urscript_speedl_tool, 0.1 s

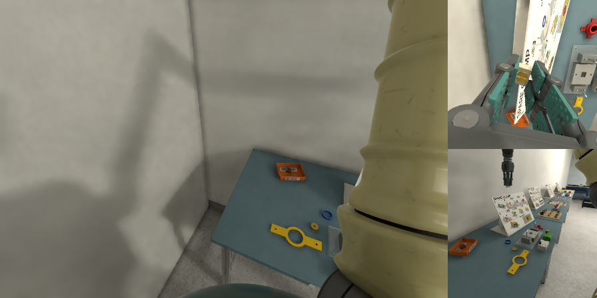R 738 348 457, 1 100 0, -63 1 -78, 19. Base. Camera 699, 0 63 78, 100 1 0

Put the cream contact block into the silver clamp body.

speedl(in_tool([-0.045, 0.222, 0.009, -0.02, 0.01, -0.33]), a=5)
rq_move(229)
set_base([0.000, 0.000, 0.00])
